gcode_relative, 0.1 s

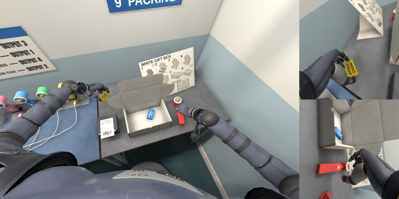R 490 -136 915, 51 -16 -85, 34 94 3, 34, tips 15 13 124, 15 80 125, 6 43 74, -10 40 65, -21 39 59. L 522 379 916, 0 -17 -99, -95 32 -5, 35, tips 15 -11 124, 16 -79 125, 6 -44 67, -10 -40 59, -21 -40 54. Base. Head 9 56. Camera 120 12 1549, 55 9 -83, 16 -99 0

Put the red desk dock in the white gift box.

T1 G91 G1 X6.5 Y-21.0 Z-9.0 A-0.2 B-0.4 C-2.7 S34.2
T2 G91 G1 X-24.1 Y-0.1 Z6.4 A0.0 B0.1 C1.4 S20.4
